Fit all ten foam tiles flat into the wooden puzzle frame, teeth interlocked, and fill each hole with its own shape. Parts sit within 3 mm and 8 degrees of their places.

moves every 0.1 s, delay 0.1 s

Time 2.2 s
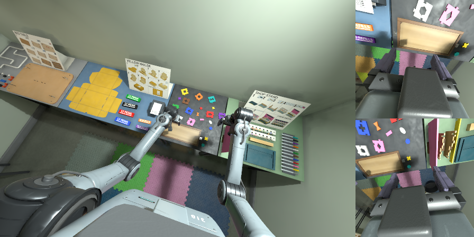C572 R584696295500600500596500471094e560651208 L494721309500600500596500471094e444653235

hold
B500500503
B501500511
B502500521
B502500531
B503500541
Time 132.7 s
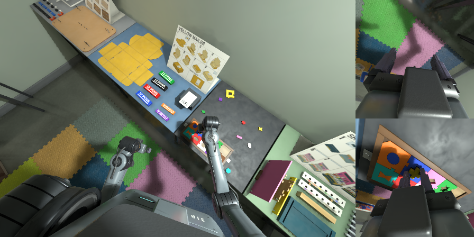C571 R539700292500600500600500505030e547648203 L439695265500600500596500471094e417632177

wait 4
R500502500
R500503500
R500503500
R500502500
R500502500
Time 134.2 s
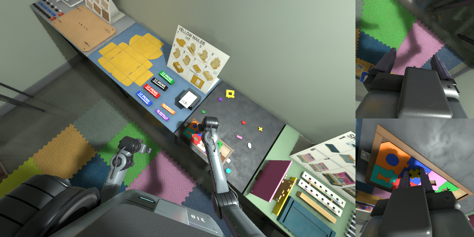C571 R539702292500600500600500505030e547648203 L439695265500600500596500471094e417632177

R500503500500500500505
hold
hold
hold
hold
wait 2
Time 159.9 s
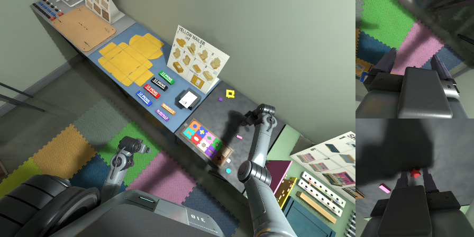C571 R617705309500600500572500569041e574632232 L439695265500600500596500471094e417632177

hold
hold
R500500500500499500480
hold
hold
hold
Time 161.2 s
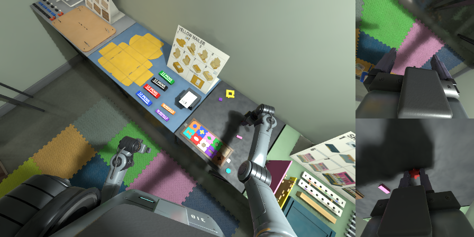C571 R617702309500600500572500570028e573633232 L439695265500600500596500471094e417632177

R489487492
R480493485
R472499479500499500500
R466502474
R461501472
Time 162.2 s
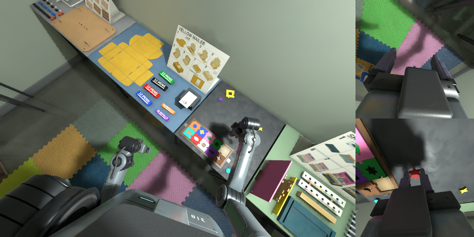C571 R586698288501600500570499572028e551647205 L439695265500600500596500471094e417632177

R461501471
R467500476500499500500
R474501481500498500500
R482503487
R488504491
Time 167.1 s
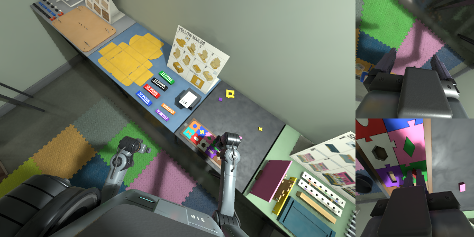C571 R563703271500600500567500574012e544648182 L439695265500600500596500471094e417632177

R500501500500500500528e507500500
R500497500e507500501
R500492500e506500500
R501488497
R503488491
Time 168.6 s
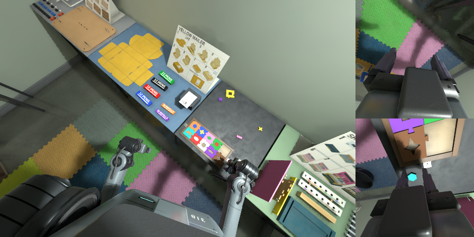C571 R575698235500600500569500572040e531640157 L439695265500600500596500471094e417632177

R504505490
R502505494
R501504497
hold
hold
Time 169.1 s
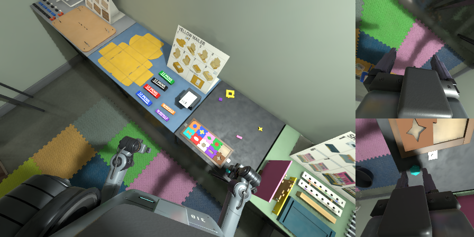C571 R577700229500600500569500572040e525639156 L439695265500600500596500471094e417632177

hold
R500506500
R500511500
R500511501
R500507501
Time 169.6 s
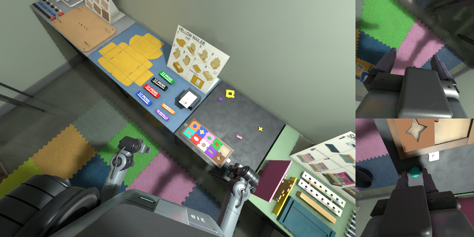C571 R577703229500600500569500573040e524639157 L439695265500600500596500471094e417632177

R500504500
hold
hold
R500499500500500500480
hold
R500500500
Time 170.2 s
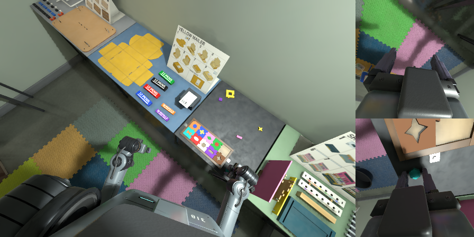C571 R577705230500600500569500572040e524639157 L439695265500600500596500471094e417632177

hold
hold
hold
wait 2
R500492500500500500490
R499484501
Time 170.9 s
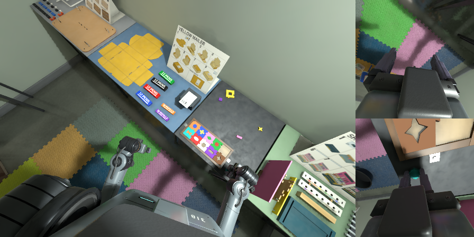C571 R577705230500600500569500572027e524639157 L439695265500600500596500471094e417632177

R496484504
R491487509
R484493518
R478498526
R472500531
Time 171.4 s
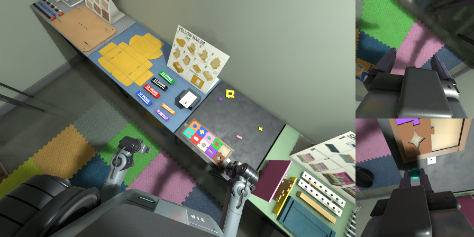C571 R573698234501600500569500572027e531639154 L439695265500600500596500471094e417632177

R468500534500499501500
R466500536
R466499537
R466500537
R467500535
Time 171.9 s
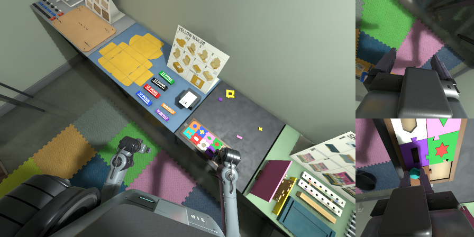C571 R556698253501600500568500573027e548644163 L439695265500600500596500471094e417632177

R472500530
R478501524
R484502517500499500500
R489503511
R494504506
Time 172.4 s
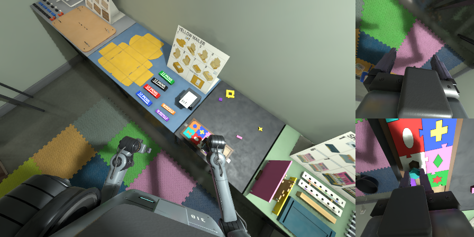C571 R542699268500600499568500573027e551648178 L439695265500600500596500471094e417632177

R497504503
R499503502
hold
R500500500
hold
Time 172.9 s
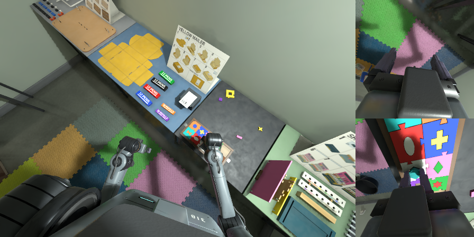C571 R541700270500600500568500574027e551648181 L439695265500600500596500471094e417632177

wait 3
R500501500
R500502500
R500502500
R500502500
R500503500
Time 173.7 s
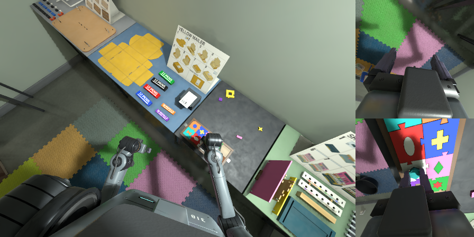C571 R541701270500600500568500574027e550648180 L439695265500600500596500471094e417632177

R500503500
hold
hold
hold
R500502500
R500504500500500500514
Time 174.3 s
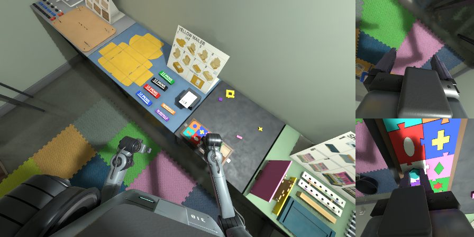C571 R541702270500600500568500574027e550648180 L439695265500600500596500471094e417632177

R500503500500500500505
hold
hold
hold
hold
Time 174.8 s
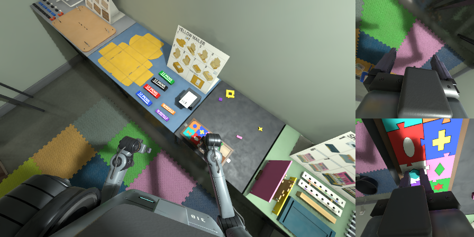C571 R541703270500600500568500574027e550648180 L439695265500600500596500471094e417632177

hold
R500498500
R500496500500500500481
R500496500
hold
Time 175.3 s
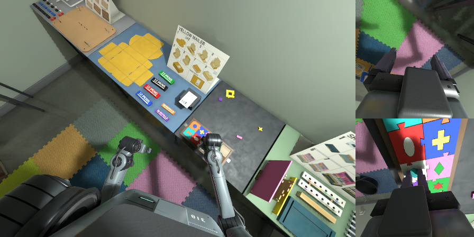C571 R541702270500600500568500574013e550648180 L439695265500600500596500471094e417632177

hold
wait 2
R500502500
R500504500
R500505500
hold
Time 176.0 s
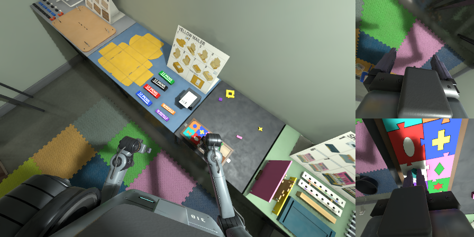C571 R541703270500600500568500574013e550648180 L439695265500600500596500471094e417632177

R500501500
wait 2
R500495500500500500526
R501490500
R507488502500501500500
R514489504500504500500e504500504
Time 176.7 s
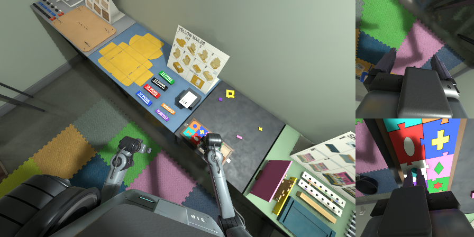C571 R541701270500600500568500574013e550648180 L439695265500600500596500471094e417632177

R525494508500507500500e502501507
R536498510500510500500e498501509
R544500512500513500500e497501513
R549500513500514500500e500501517
R551500514500514500500
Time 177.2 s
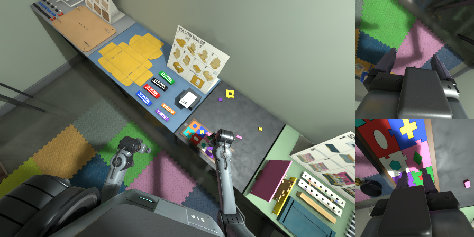C571 R559698275500600500580500560039e550649187 L439695265500600500596500471094e417632177

R552500514500514499500
R552500515500514499500
R552499515500514500500
R551499514500515500500
R551500514500515499500
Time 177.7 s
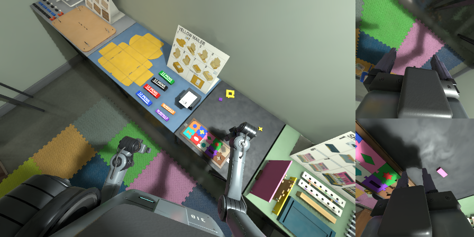C571 R585698282499600500592501539039e553648199 L439695265500600500596500471094e417632177

R552500514500514499500
R552499514500514499500
R552499514501514499500
R551500514501514499500
R551500514500515499500
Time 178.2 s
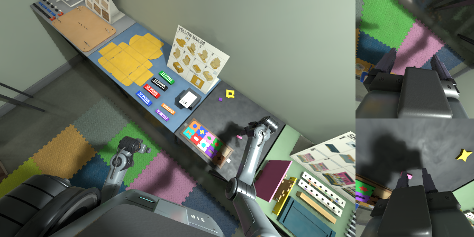C571 R614698289500600500599500511039e564643216 L439695265500600500596500471094e417632177

R550499514500515500500
R544499512500514500500
R535501509500514499500
R523503506500512499500
R515504504500510499500
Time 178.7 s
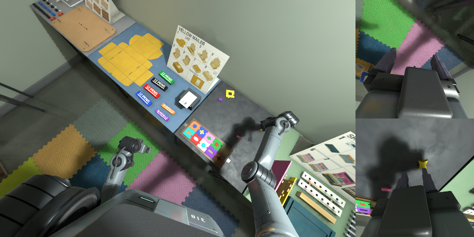C571 R639698296500600500599500483039e578630232 L440695265500600500596500471094e417632177

R509505502500507499500
R506505501500504500500
hold
hold
hold
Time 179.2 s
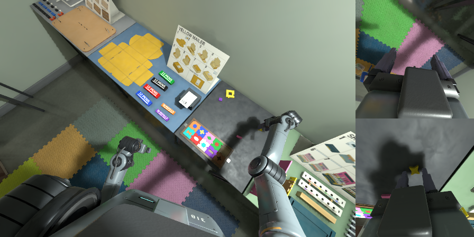C571 R645700297500600500596500472039e582625236 L439695265500600500596500471094e417632177

hold
R500506500
R500511500
R500510500
R499507500
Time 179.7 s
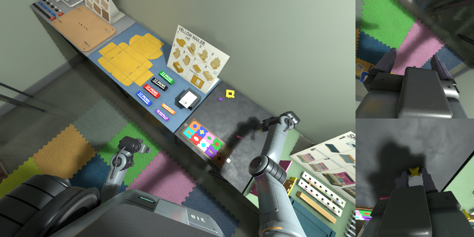C571 R644704297500600500596500472039e583624237 L439695265500600500596500471094e417632177

R499504500
hold
hold
R500500500500500500480
hold
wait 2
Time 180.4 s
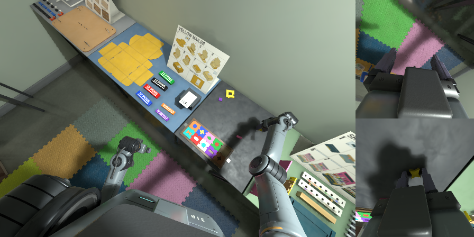C571 R644705297500600500596500472032e583624237 L439695265500600500596500471094e417632177

hold
hold
hold
R501500500500500500490
hold
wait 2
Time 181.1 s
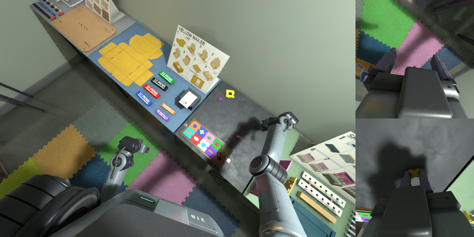C571 R644705297500600500596500472025e583624237 L439695265500600500596500471094e417632177

R499492500
R499484500
R494484497
R488488492500499500500
R478494485500497500500
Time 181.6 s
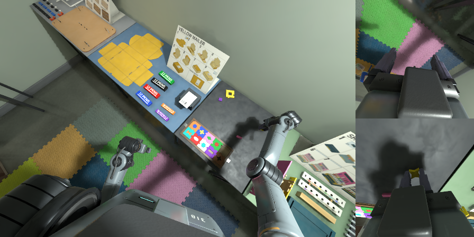C571 R643699296500600500596500473025e581627235 L440695265500600500596500471094e417632177

R469499480500496500500
R461501476500496500500
R457501473500496500500
R455501472499495501500
R455501472499495501500
